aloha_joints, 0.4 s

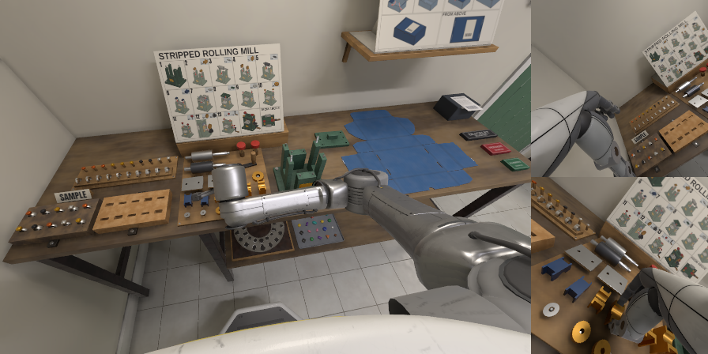R joints 49 22 -76 115 14 -98 89, 531 47 22, 0 0 -100, 100 5 0, 13, tips 15 30 134, 16 70 135, 7 48 72, -11 44 64. L joints -2 90 48 122 95 -97 32, 435 517 445, 0 0 -100, -100 0 0, 104, tips 9 10 133, 25 -112 135, 6 -113 135, -11 -113 131. Torso joints 718. Base. Head -9 51. Camera 129 -9 602, 61 -10 -78, -16 -99 0
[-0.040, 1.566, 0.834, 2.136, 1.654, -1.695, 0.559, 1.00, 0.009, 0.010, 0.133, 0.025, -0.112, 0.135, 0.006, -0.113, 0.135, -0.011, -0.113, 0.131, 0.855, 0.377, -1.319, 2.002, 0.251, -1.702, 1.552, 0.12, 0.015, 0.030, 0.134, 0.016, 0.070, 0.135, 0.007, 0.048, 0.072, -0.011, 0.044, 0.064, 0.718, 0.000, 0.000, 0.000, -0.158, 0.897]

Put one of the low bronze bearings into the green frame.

[-0.041, 1.564, 0.835, 2.138, 1.653, -1.695, 0.559, 1.00, 0.009, 0.010, 0.133, 0.025, -0.112, 0.135, 0.006, -0.113, 0.135, -0.011, -0.113, 0.131, 0.918, 0.373, -1.234, 2.088, 0.341, -1.820, 1.533, 0.00, 0.016, 0.047, 0.129, 0.018, 0.054, 0.130, 0.007, 0.049, 0.068, -0.011, 0.045, 0.061, 0.719, 0.000, 0.000, 0.000, -0.157, 0.896]
